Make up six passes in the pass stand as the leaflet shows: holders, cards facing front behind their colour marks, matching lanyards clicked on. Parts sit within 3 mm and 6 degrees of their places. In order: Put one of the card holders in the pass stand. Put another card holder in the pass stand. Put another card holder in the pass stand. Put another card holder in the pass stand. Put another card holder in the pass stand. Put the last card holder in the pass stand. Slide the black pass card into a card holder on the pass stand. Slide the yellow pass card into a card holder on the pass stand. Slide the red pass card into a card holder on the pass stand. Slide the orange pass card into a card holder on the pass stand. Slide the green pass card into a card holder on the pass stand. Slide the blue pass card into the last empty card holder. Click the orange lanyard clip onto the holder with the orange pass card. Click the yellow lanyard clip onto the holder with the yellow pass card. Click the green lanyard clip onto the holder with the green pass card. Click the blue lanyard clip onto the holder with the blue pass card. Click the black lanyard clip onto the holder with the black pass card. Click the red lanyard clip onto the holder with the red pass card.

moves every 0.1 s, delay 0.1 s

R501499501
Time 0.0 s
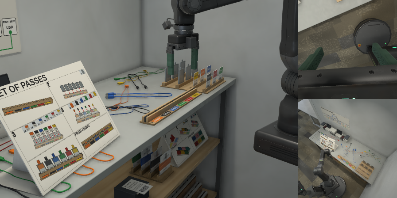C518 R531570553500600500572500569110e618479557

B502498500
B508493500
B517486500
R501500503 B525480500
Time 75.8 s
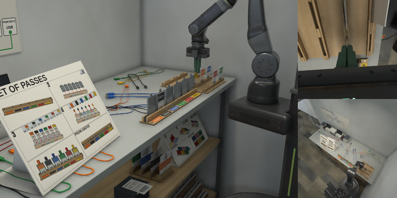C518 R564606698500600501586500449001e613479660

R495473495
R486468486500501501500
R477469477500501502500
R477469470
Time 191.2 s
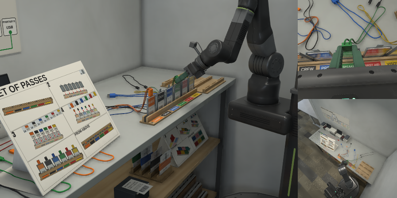C518 R534599631434564539551500586020e608481632

hold
hold
R500501501
R500503500501500500500
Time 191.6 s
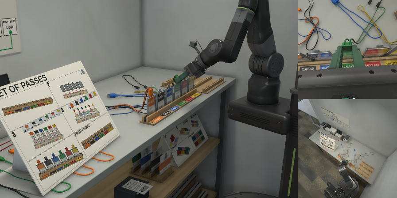C518 R534599631434564539551500586020e607481632

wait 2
R500501501
hold
R500501501500500500515
R500501501500500500514
hold
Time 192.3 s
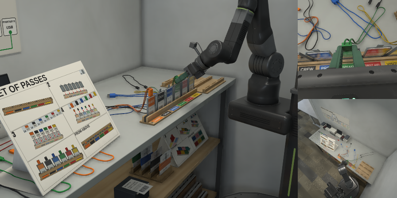C518 R534599631434563540551499586020e606482631

hold
hold
hold
R501499501
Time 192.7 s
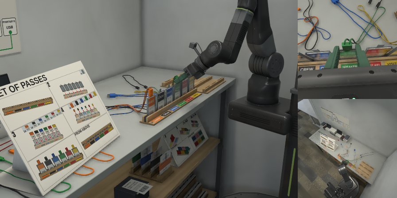C518 R533599631434564540551499586034e606482631

hold
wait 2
R510493498498502500500
R518486496495504500500
R519483504491507500500
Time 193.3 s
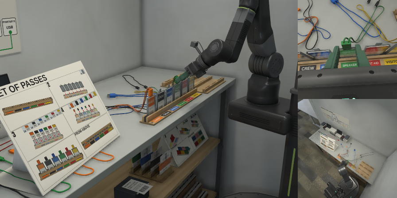C518 R537597630435565539553502585034e612480633

R513484514488511500500
R508486519487513499500
R505489521487513498500
R503492523487513499500
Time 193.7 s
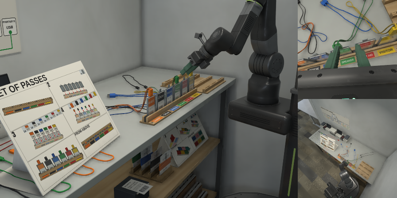C518 R541591637443573537567516572034e624477642

R501493525487513499500
R499494525487513499500
R498495526488513499500
R497496526488514500500
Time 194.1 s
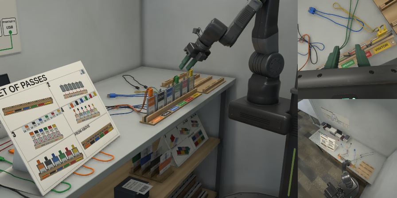C518 R541588648451581532580528553034e631476648

R496497526488514500500
R495498527488514500500
R494499528488514500500
R494500528489514501500
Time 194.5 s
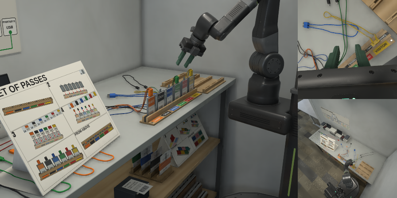C518 R539587660457587525589535528034e631476649

R493501528489514501500
R493503527489514500500
R493504527489514500500
R493505526488514501500
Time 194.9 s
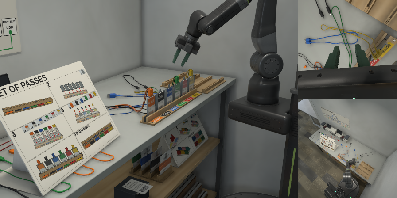C518 R535589672461590518592539502034e627476650

R492506525488514501500
R492505521490512500500
R494505516492509500500
R497503509496505500500
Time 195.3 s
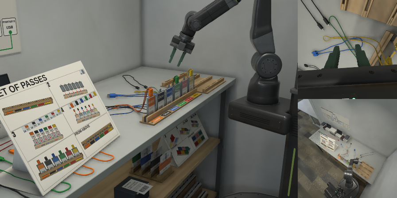C518 R531591681463593510590538480034e619477652

hold
hold
hold
hold
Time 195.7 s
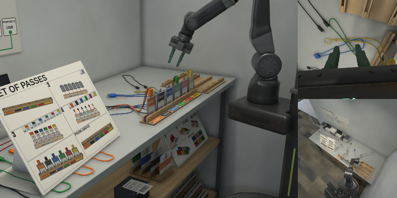C518 R531591682464593510590537478034e619477652

hold
hold
R501499499
hold
R501500500
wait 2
B499502500
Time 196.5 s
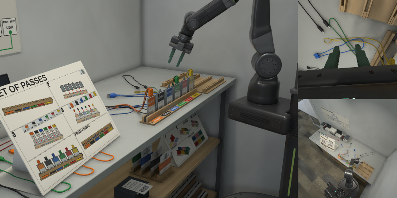C518 R531591681464593510590537478034e619477652

B497507500
B495513500
B493521500
B490528501
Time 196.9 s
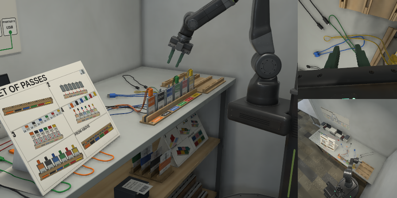C518 R530591678464593510590538478034e617477649

B487534501
B485540500
B483546500
B481551501
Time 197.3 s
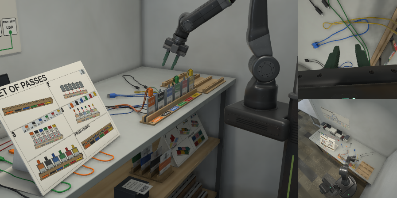C518 R521591660464593510590538478034e608477630

B479555501
B478559501
B477562501
B476564501
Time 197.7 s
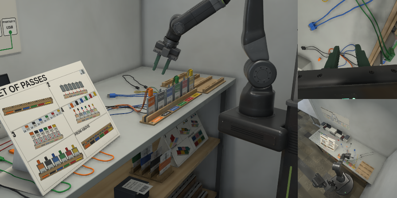C518 R509591634464593510590538479034e596477606

B476565501
B475566501
B475566501
B476565501
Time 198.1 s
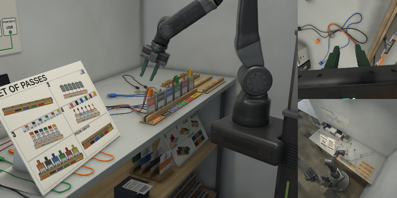C518 R495591606464593510590537479034e583477578

B477563501
B477561500
B478558500
B480554501
